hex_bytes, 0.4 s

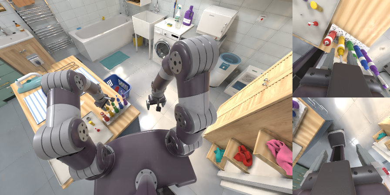R 65 621 328, 0 100 0, 98 0 21, 94. L -309 700 361, 0 100 -1, 34 1 94, 42. Base. Camera 892, 0 84 54, 100 0 0

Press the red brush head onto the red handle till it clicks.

7FC8037FF80080080000085F6E94638008008008EA800800800
